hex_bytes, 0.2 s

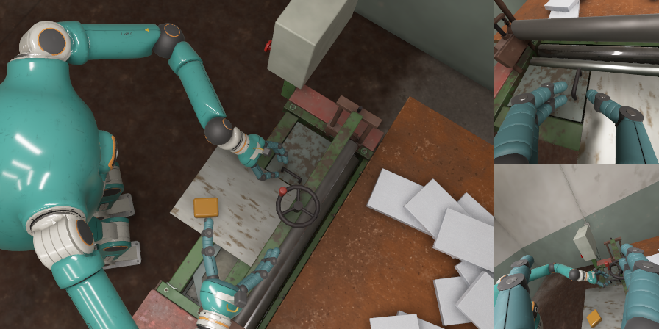R 41 1096 191, 31 8 95, 86 41 -31, 126, tips 0 -75 146, 12 74 147, -12 74 147. L 161 1532 481, 72 67 -19, -39 17 -90, 28, tips 0 23 145, 12 -22 146, -12 -22 146. Camera 1592, 5 95 30, 100 -5 0

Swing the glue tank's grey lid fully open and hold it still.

8008008008008008000008008008008008008008008008008037ED87D800800800C7D800800800800800800800800800
